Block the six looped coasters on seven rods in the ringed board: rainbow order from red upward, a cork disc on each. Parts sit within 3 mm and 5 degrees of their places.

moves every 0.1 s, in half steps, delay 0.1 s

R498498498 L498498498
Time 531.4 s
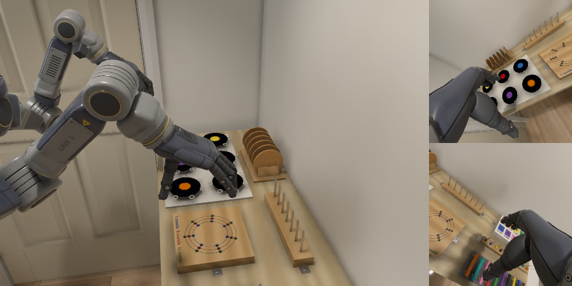C530 R486597376500600500598500521096t515488623i521606624m504606625r487607622l472604602e406596383 L435597477500600500402500479096t515512623i521394624m504394625r487393622l472396602e367609482

Rm500498500
Ri498500500m500481499r500489501l500498501
Ri496500500m500456485r500458494l502476507
Ri495500500m502446462r502437467l506446496
Rm502460457r503451448l507440468
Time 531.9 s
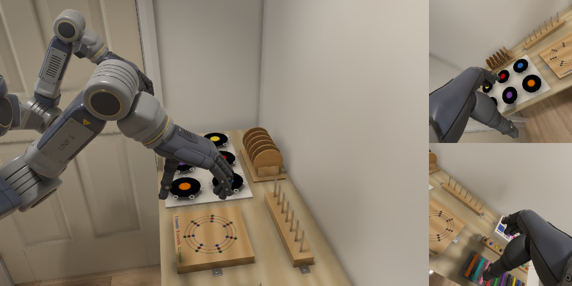C530 R486597376500600500598500521079t515488623i517606624m504560608r488561612l474575609e406596383 L435597477500600500402500479096t515512623i521394624m504394625r487393622l472396602e367609482

Ri498500500m502484470l505463455
Rl501490466
Rm500499494l500500486
Rm500500496r500500495l500501494
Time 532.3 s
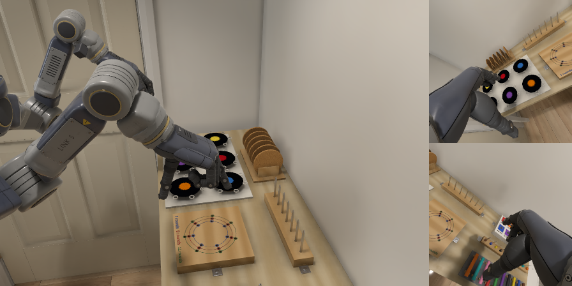C530 R486597376500600500598500521071t515488623i515605624m506544578r490540571l478538563e406596383 L435597477500600500402500479096t515512623i521394624m504394625r487393622l472396602e367609482

Rm500500497
Rr500500498 Li501500500r500511501l500502501
Rr500500499 Li502500500m501500500r500542494l502524507
Li502500500m502500500r502563467l506554496
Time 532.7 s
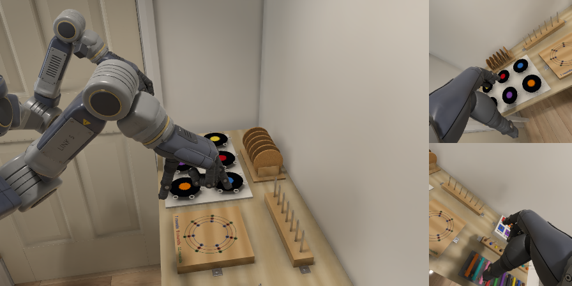C530 R486597376500600500598500521072t515488623i515606624m506544575r490540567l479539560e406596383 L435597477500600500402500479096t515512623i522395624m504394625r487411622l472403606e367609482

Lr503549448l507560468
Lr502522458l505537455
Ll501510466
Lr500500496l500500486
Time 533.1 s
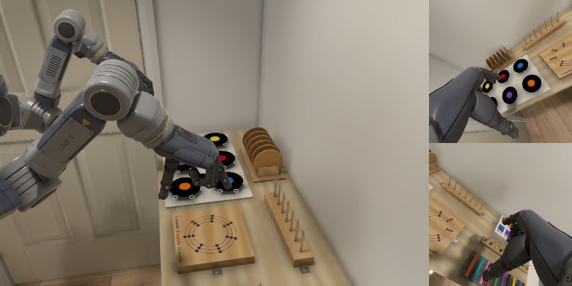C530 R486597376500600500598500521072t515488623i515606624m506544575r490540566l479539560e406596383 L435597477500600500402500479096t515512623i523394624m506394625r490461571l479462566e367609482

Lr500500498l500498495
Lr500500498l500499497
L500504498500498498500r500500498l501500498e490502497
L502510500500498496500r500499497e478504496
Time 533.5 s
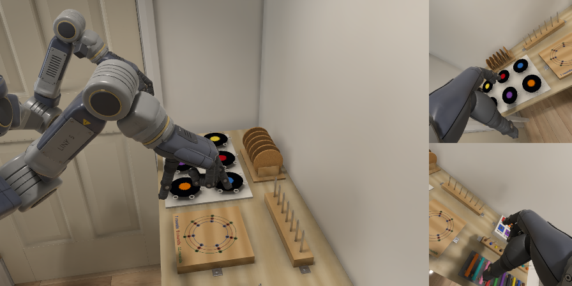C530 R486597376500600500598500521072t515488623i515606624m506544575r490540566l479539560e406596383 L435597477500600500402500478096t515512623i523394624m506394625r490461569l479461560e366609481

L502516504501496494500r500500498e464506493
L504524504499494492500r500500498e451508490
L506532505497494488500r500500499e439508483
L506538503495494486500e430508478
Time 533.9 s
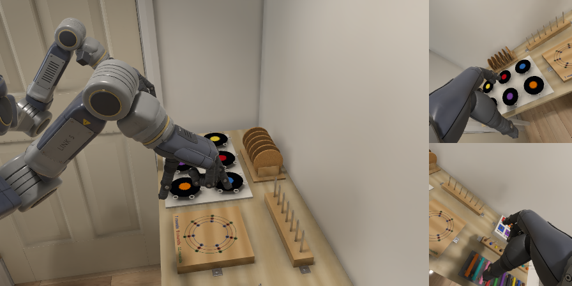C530 R486597376500600500598500521072t515488623i515606624m506544575r490540566l479539560e406596383 L436603478506600499403506474096t515512623i523394624m506394625r490460566l479461560e356610479

L504544498493492483500e422510469
R498500496 L501546494492490479500e419514459
L499544490488490477500e420514451
L499542484484490473500e423512443
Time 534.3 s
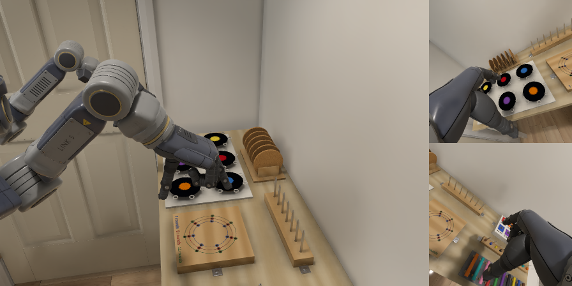C530 R486597376500600500598500521072t515488623i515606624m506544575r490540566l479539560e406596383 L438613478521598493407518467096t515512623i523394624m506394625r490460566l479461560e339612471

L500536478482488470500e427512438
L498528476481488468500e435512434
L498518474481486468500e441510435
L498508474481486468500e451508438
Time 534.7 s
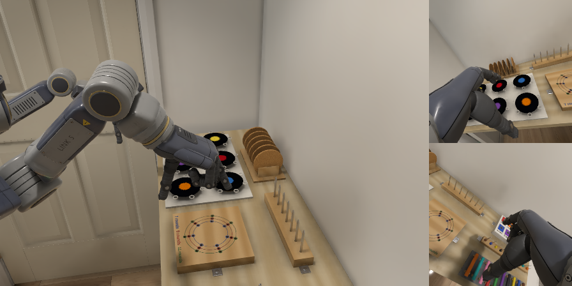C530 R486597376500600500598500521072t515488623i515606624m506544575r490540566l479539560e406596383 L439619473544588483417533455096t515512623i523394624m506394625r490460566l479461560e324615456

L498500478481486468500e461508440
L498496482482486470500e469508445
L497492486486488475500e476506454
L497490490490490481500e485504465
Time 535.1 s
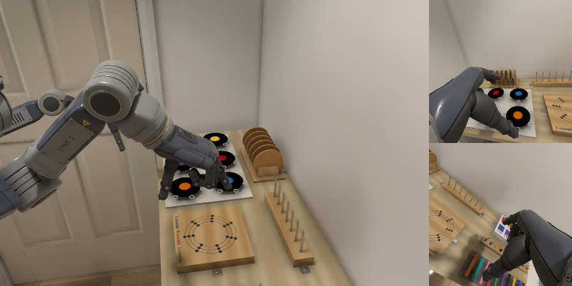C530 R486597375500600500598500521072t515488623i515606624m506544575r490540566l479539560e407596383 L439618469564573478431543442096t515512623i523394624m506394625r490460566l479461560e317616444

L497490492493492485500e490502475
L499494494495496492500e495500488
hold
hold
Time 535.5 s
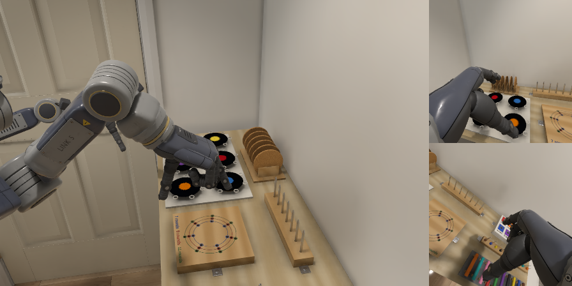C530 R486597376500600500598500521072t515488623i515606624m506544575r490540566l479539560e406596383 L439617468570568477436545438096t515512623i523394624m506394625r490460566l479461560e315616440

hold
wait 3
L496498496
hold
hold
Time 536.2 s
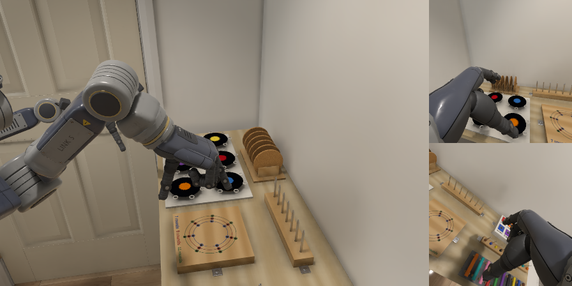C530 R486597376500600500598500521072t515488623i515606624m506544575r490540566l479539560e406596383 L439617467570568477436545438096t515512623i523394624m506394625r490460566l479461560e315616440

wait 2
L496506496500500502500
L494520495498498504500e503512486
L493536491495498506500e506522474
L493550487491500509500e509528469
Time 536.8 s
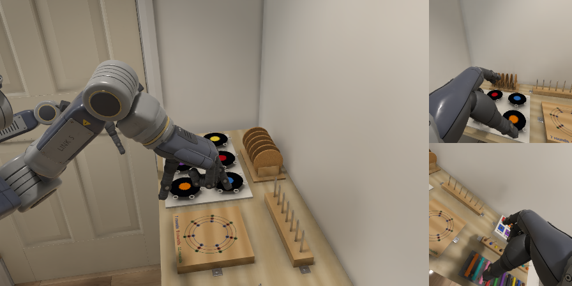C530 R486597376500600500598500521072t515488623i515606624m506544575r490540566l479539560e406596383 L438622467568569476435542436096t515512623i523394624m506394625r490460566l479461560e315619437

L494560479489502511500e513534463
L497568470489504511500e518538455
L501574460489506511500e526544450
L510574449487510511500e535546447
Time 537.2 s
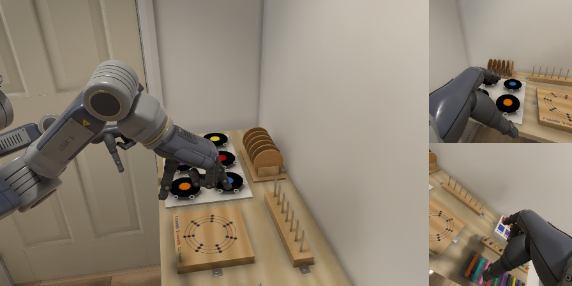C530 R486597376500600500598500521072t515488623i515606624m506544575r490540566l479539560e406596383 L438637461562572468431531435096t515512623i523394624m506394625r490460566l479461560e319627427

L519568437487514509500e545548446
L528560426491520507500e555550447
L539550419494524503500e565550447
L551534416496528500500e576548456
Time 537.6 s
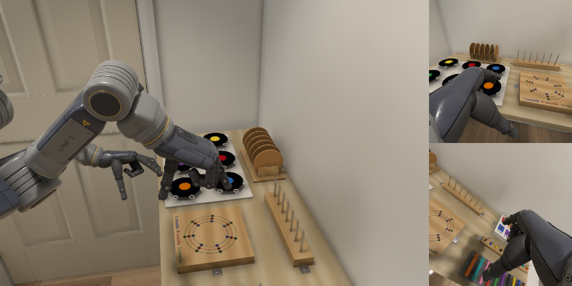C530 R486597376500600500598500521072t515488623i515606624m506544575r490540566l479539560e406596383 L444651445553572455421523443096t515512623i523394624m506394625r490460566l479461560e331638415

L561518417502532498500e587546465
L567502421508536495500e595542474
L568490432515538491500e598534484
L567480442521540490500e601528497
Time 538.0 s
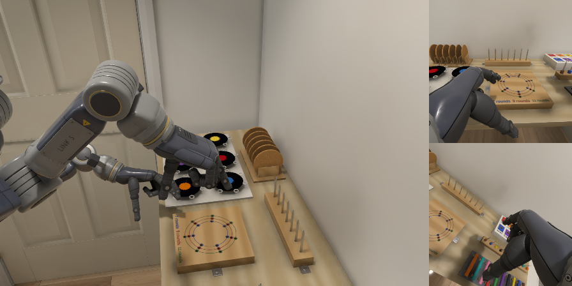C530 R486597376500600500598500521072t515488623i515606624m506544575r490540566l479539560e406596383 L459653427542573446410528468096t515512623i523394624m506394625r490460566l479461560e351647409

L564472455529540490500e599520511
L557468471535538491500e594514524
L550470484537536491500e587508534
L542474498541534493500e581502543
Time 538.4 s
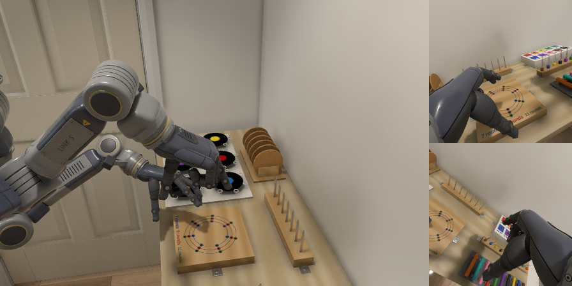C530 R486597376500600500598500521072t515488623i515606624m506544575r490540566l479539560e406596383 L472647421532583454408538504096t515512623i523394624m506394625r490460566l479461560e372650414

L533476511543530496500e570494550
L524480520542528498500e560490551
L518486528542524502500e552486553
L511490533540520503500e542486552
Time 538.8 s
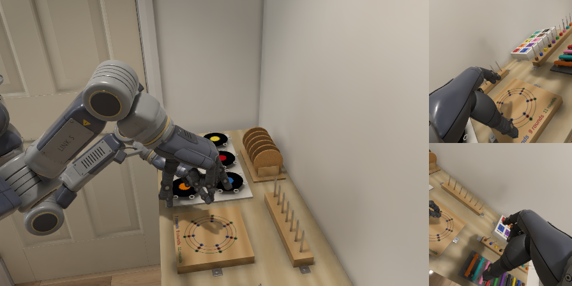C530 R486597376500600500598500521072t515488623i515606624m506544575r490540566l479539560e406596383 L478644427525594478412532536096t515512623i523394624m506394625r490460566l479461560e386648425

L505492535536516505500e532484547
L501494532530514505500e524484542
L500496528524512504500e519486536
L498496522518508504500e514490527
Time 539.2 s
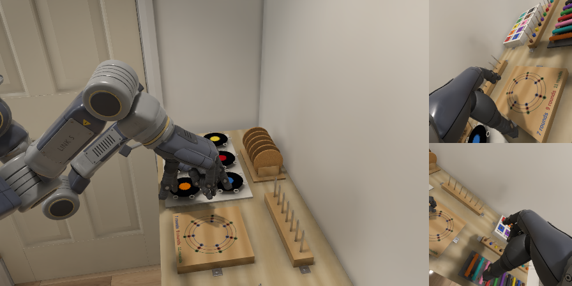C530 R486597376500600500598500521072t515488623i515606624m506544575r490540566l479539560e406596383 L478643435520598498416519552096t515512623i523394624m506394625r490460566l479461560e391645434

L499496514512504503500
L497498506
L498498500502500500500
hold
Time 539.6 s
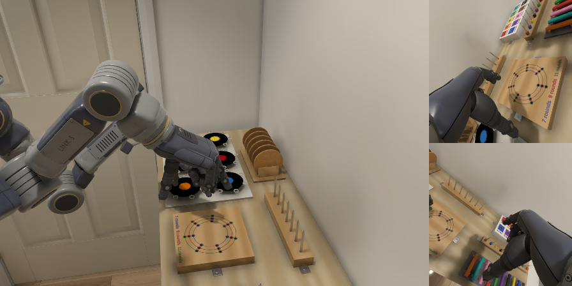C530 R486597376500600500598500521072t515488623i515606624m506544575r490540566l479539560e406596383 L478643438519598503417514554096t515512623i523394624m506394625r490460566l479461560e392644436

hold
B500502500
B502509499
B504519498
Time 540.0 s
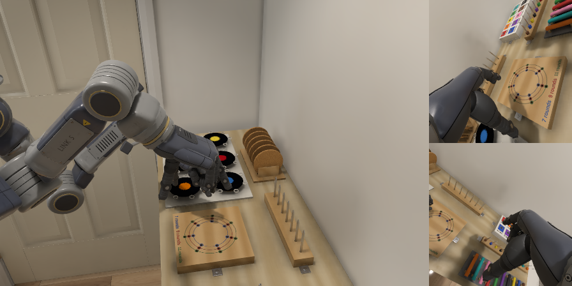C530 R486597376500600500598500521072t515488623i515606624m506544575r490540566l479539560e406596385 L478642438519598503417514554096t515512623i523394624m506394625r490460566l479461560e392644438

B507530496
B509539495
B510546495
B511551494
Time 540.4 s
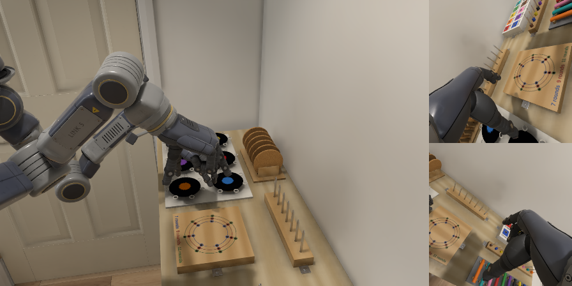C530 R487597392500600500598500520072t515488623i515606624m506544575r490540566l479539560e407596401 L480643454519598503418514555096t515512623i523394624m506394625r490460566l479461560e393644454

B512556493
B513559493
B513560493
B513559493
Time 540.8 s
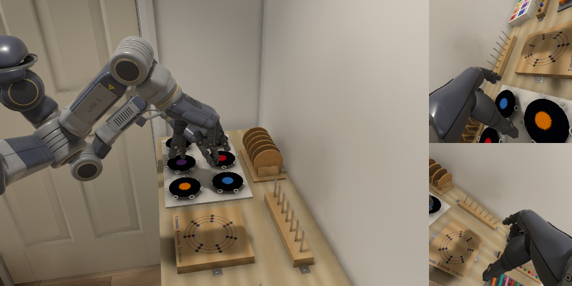C530 R487597416500600500598500518072t515488623i515606624m506544575r490540566l479539560e408596426 L482643478519598502419514557096t515512623i523394624m506394625r490460566l479461560e395644480

B512557493
B511553494
B510547494
B509540495
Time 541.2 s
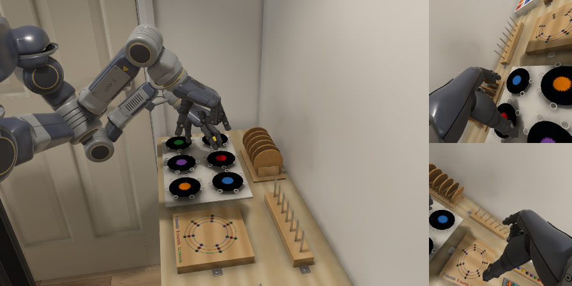C530 R488597438500600499599500516072t515488623i515606624m506544575r490540566l479539560e409596449 L484643500519598501420515559096t515512623i523394624m506394625r490460566l479461560e398644503

B507532496
B505523498
B503513499
hold
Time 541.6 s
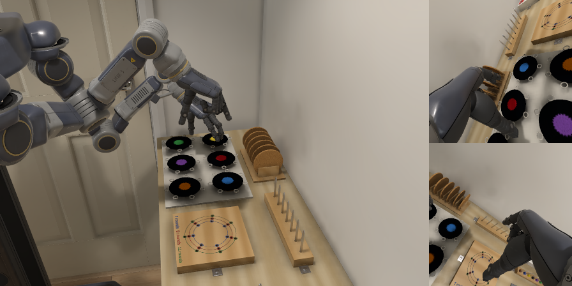C530 R489597448500600499599500515072t515488623i515606624m506544575r490540566l479539560e410596460 L485643510519598501421515559096t515512623i523394624m506394625r490460566l479461560e399644514

hold
hold
hold
hold
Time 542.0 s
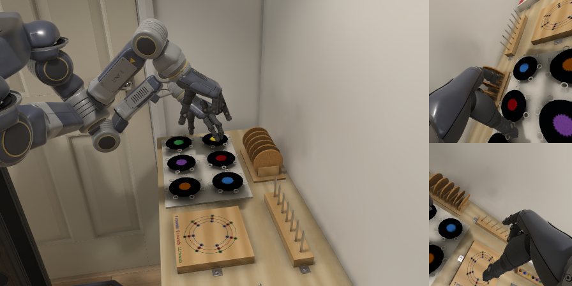C530 R489597447500600500599500515072t515488623i515606624m506544575r490540566l479539560e410596460 L485643509519598502421514559096t515512623i523394624m506394625r490460566l479461560e399644514

hold
hold
hold
hold
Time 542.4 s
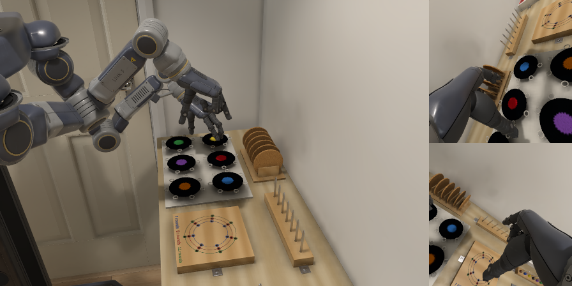C530 R489597447500600500599500515072t515488623i515606624m506544575r490540566l479539560e410596460 L485643510519598501421514559096t515512623i523394624m506394625r490460566l479461560e399644514

hold
R509510489t500506502i500494502
R524522478500500498500t500512501i500489501
R541538465t500511501i500488501
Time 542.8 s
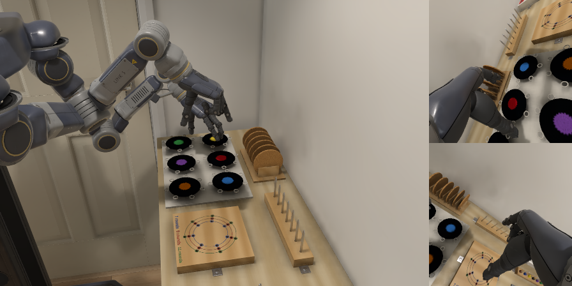C530 R492600445500600500599500515062t515494625i515599626m506544575r490540566l479539560e412598459 L485643510519598501421515559096t515512623i523394624m506394625r490460566l479461560e399644514

R552548454500500498500t500510499i500489496
R557554449502500496500t500509494i500488488
R559556449503500494500t500511488i501487483
R561556447t501511484i501490487e538520475
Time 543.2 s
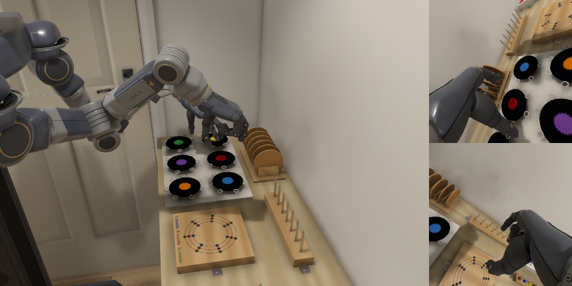C530 R505611435502600500599498515038t515509619i516580614m506544575r490540566l479539560e420603454 L485643510519598501421514559096t515512623i523394624m506394625r490460566l479461560e399644514

R561556447500500496500t501510488i501490494e540514475
R561556447500500496500t501512493i501490499
R561556449500500496500t500510498i501489500
R561556447501500494500t501511499i501495500
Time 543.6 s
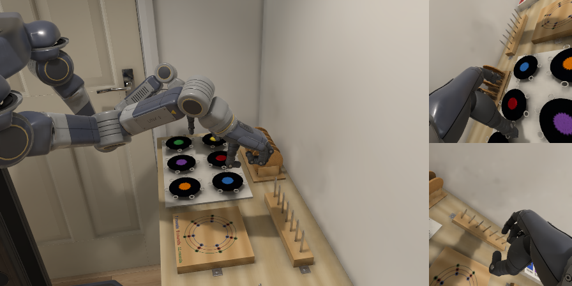C530 R519624424504600501599496515018t517523607i517568608m506544575r490540566l479539560e429606448 L485643510519598501421514559096t515512623i523394624m506394625r490460566l479461560e399644514

R561556447i501496500
R561556449500500496500t501504500i500499500
R561556449502502496500t499496499i500494498m500500499r500501499l500500499
R558554451501502494500t500498500i500499500m500500499r500501500e540504459
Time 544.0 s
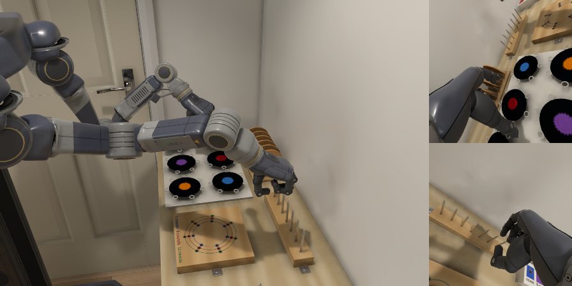C530 R533637413506600501599493515010t517529606i518564608m506544574r490540566l478539560e439610439 L485643510519598501421514559096t515512623i523394624m506394625r490460566l479461560e399644514

R554550454501500494500t500500499i500497499
R545544462t501509497i501493497m500500498r500500498l501501498
R537536469t500501500i500500499m500500501r500499500l501500500
R528528476t500500501i499503501r500500501l500500501
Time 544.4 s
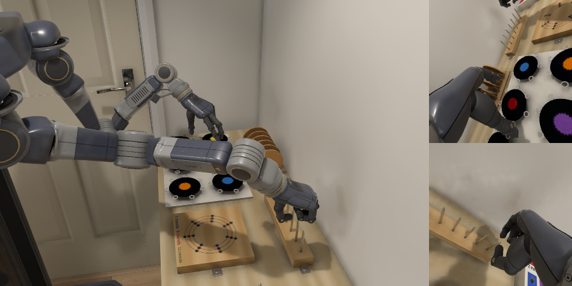C530 R544647404508600502599491515004t518532605i519559606m506543573r490540565l479539558e446610431 L485643510519598502421514559096t515512623i523394624m506394625r490460566l479461560e399644514

R520522482i499505502
R509512491t500500501
R500502498500500498500
hold
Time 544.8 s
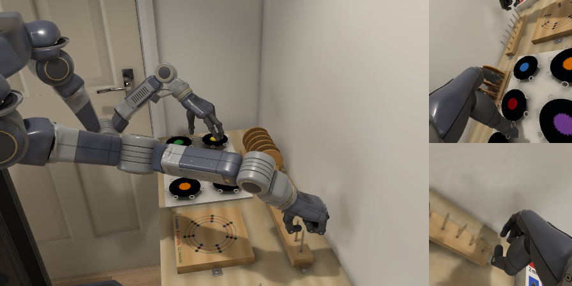C530 R547651402509600502598491515008t517530607i518564608m506544574r490541566l478539560e448611428 L485643510519598502421514559096t515512623i523394624m506394625r490460566l479461560e399644514

hold
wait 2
R498498498
R496496498
hold
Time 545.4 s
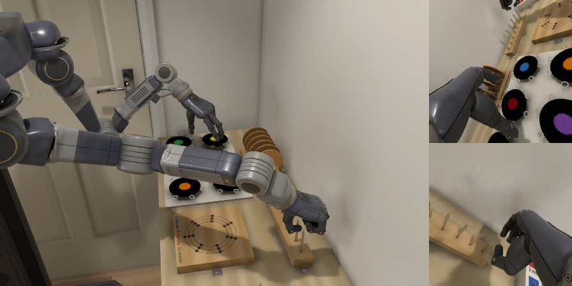C530 R547650402509600502598490515008t517530607i518564608m506544574r490541566l478539560e448611428 L485643510519598502421514559096t515512623i523394624m506394625r490460566l479461560e399644514

hold
hold
Re501508494
Re498526480
Re495538467
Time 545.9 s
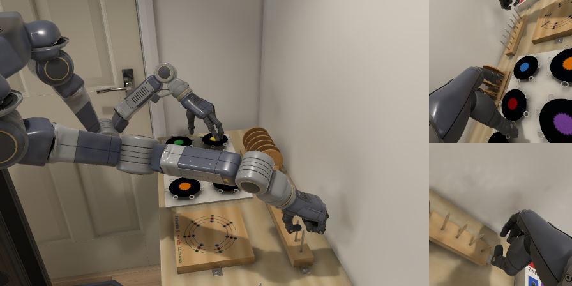C530 R547650402509600502598490515008t517530607i518564608m506544574r490541566l478539560e447613426 L485643510519598502421514559096t515512623i523394624m506394625r490460566l479461560e399644514

Re493538461
Re495536459
Re495532459
Re496530457
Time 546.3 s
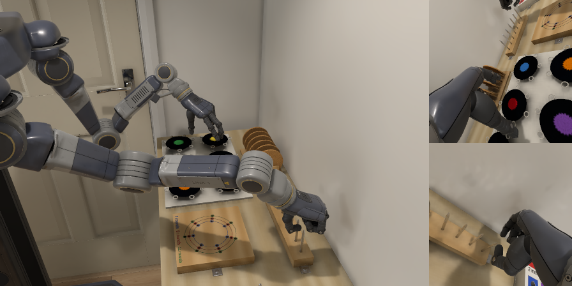C530 R547650402509600501598491515008t517530607i518564608m506544574r490541566l478539560e446622418 L485643510519598502421514559096t515512623i523394624m506394625r490460566l479461560e399644514

Re498526458
Re498522458
Re498518456
Re500516456
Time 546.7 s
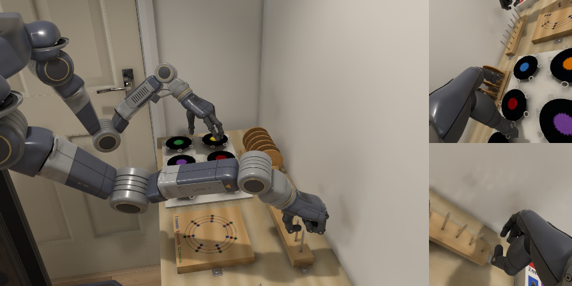C530 R547650402509600501598491515008t517530607i518564608m506544574r490541566l478539560e445627408 L485643510519598502421514559096t515512623i523394624m506394625r490460566l479461560e399644514

Re500514456
Re500510456
hold
hold
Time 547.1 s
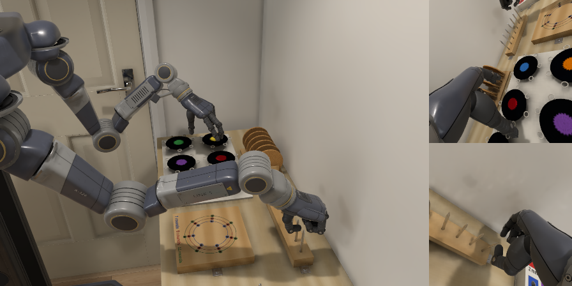C530 R546650402509600501598491515008t517530607i518564608m506544574r490541566l478539560e444629400 L485643510519598502421514559096t515512623i523394624m506394625r490460566l479461560e399644514

hold
R500512500
R500526500
R498530500
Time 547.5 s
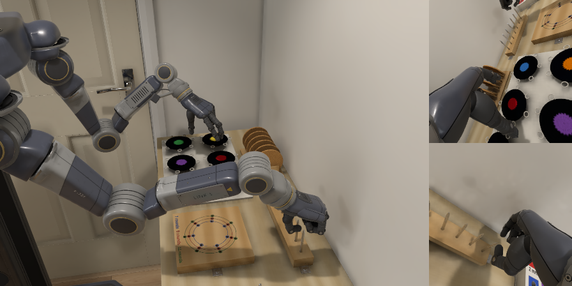C530 R547652402509600502598491515008t517530607i518564608m506544574r490541566l478539560e444630400 L485643510519598502421514559096t515512623i523394624m506394625r490460566l479461560e399644514

R498526500t500504500i500496500
R498516500t500505500i501495500
Ri501495500
R498500500i501495500
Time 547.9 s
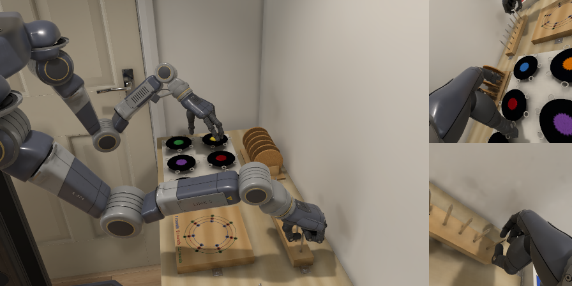C530 R547657402509600502598490515002t518534607i518560608m506544574r490541566l478539560e443631400 L485643510519598502421514559096t515512623i523394624m506394625r490460566l479461560e399644514

Rt500501500i500495500
R498498500t500501500i500495500
Rt500502500i500495500
Rt500499499i500499499
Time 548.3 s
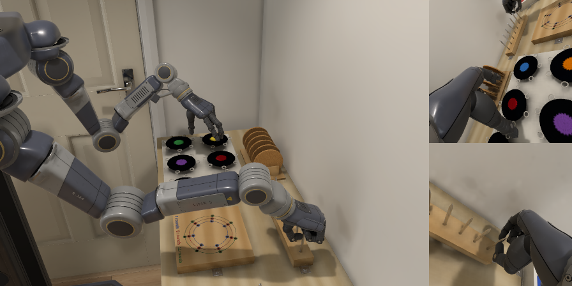C530 R547657402509600502598491515000t517536607i519555608m506544574r490541566l478539560e443631400 L485643510519598502421514559096t515512623i523394624m506394625r490460566l479461560e399644514

Rt500501498i500498498m500500499r500500498l501500499
Rt501502498m500500497r500500497l501500497
Rt501503499i501497499
R498494500m500500497r500500497l500500497
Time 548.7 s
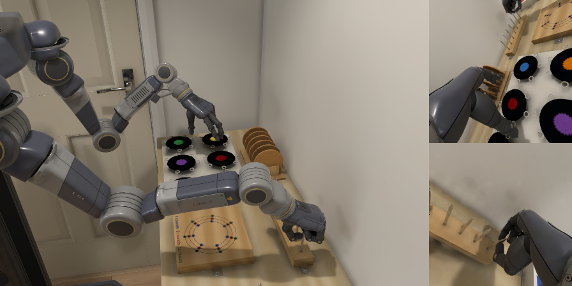C530 R547657402509600502598491515000t518536606i519554607m506544572r490540564l479539558e443631400 L485643510519598502421514559096t515512623i523394624m506394625r490460566l479461560e399644514

R498478500t500503499m500500497r500500497
R496458500m500500497r500500497l500501498
R488446503498500500500i500497499m500500497
R473446506496500500500t500503499m500500497r499501498l500501499
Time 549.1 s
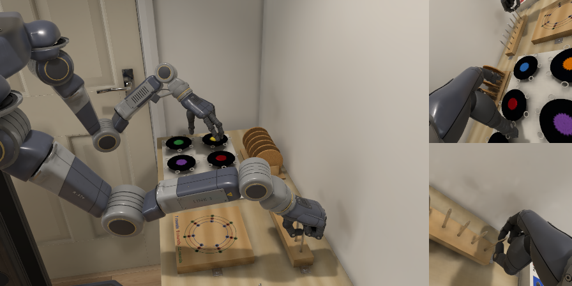C530 R546651402510600502598490515000t518536606i520553608m506544569r490540561l479540555e444630401 L485643510519598502421514559096t515512623i523394624m506394625r490460566l479461560e399644514

R445466513488500497500
R418490519478500496500
R400502523472500498500
R393506525472500498500
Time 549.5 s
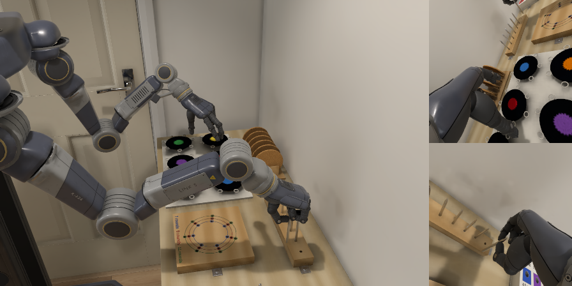C530 R533646405512599490598490516000t517536606i519553608m506544566r490541560l478541554e433638402 L485643510519598502421514559096t515512623i523394624m506394625r490460566l479461560e399644514

R391508525472500498500
R391508525472500498500
R396508523474500498500
R404508522476500498500
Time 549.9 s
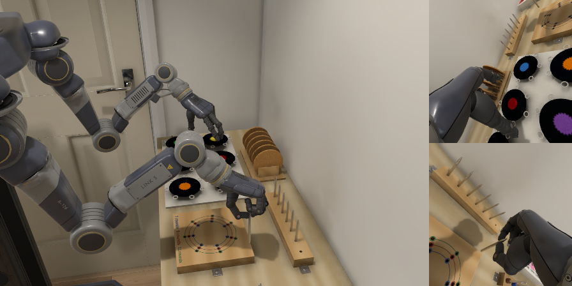C530 R510647410515594470598490518000t517536606i519553608m506544566r490541560l478541554e415646400 L485643510519598502421514559096t515512623i523394624m506394625r490460566l479461560e399644514

R426506516482500498500
R451504510488500499500
R476502504
R492502501
